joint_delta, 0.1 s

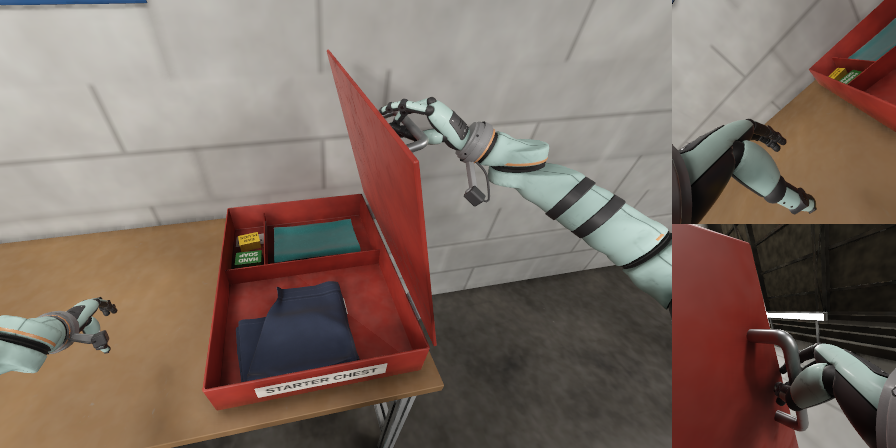R joints 38 65 -25 98 -13 35 65, 528 -200 1375, 58 76 -30, 0 37 93, 0, tips 13 41 100, 17 71 105, 4 30 98. L joints 73 76 -111 103 24 -39 121, 494 373 1012, 14 -3 -99, -98 -16 -13, 71, tips 12 3 105, 18 -81 105, 3 -81 105. Torso joints 431. Base. Head -11 40. Camera 81 -16 1573, 74 -15 -65, -20 -98 0

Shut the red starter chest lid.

R507519490509497495513500t498517492i500470493m500499500 L499502501503499498501499t500500500i500500500m500500500 B500500500
